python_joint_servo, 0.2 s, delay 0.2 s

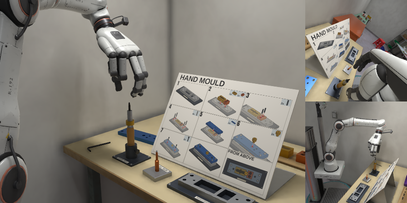R joints -8 15 80 -80 133 73, 557 -56 244, 1 0 -100, -45 -89 0, 74, tips 22 19 177, 33 114 178, 9 114 178, -14 57 94, -30 56 85. Torso joints 321. Base. Camera -320 -501 466, 89 37 -26, 37 -93 -2
arm.servo_j([-0.134, 0.257, 1.402, -1.394, 2.319, 1.267])
arm.gripper.move(0.074)
arm.move_thumb(0.022, 0.019, 0.177)
arm.move_index(0.033, 0.114, 0.178)
arm.move_middle(0.009, 0.114, 0.178)
arm.move_ring(-0.014, 0.057, 0.094)
arm.move_little(-0.030, 0.056, 0.085)
torso.move(0.321)
base.move(0.000, 0.000, 0.000)

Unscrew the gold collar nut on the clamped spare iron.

arm.servo_j([-0.123, 0.290, 1.397, -1.383, 2.348, 1.332])
arm.gripper.move(0.052)
arm.move_thumb(0.022, 0.031, 0.177)
arm.move_index(0.033, 0.101, 0.178)
arm.move_middle(0.009, 0.101, 0.178)
arm.move_little(-0.030, 0.055, 0.085)
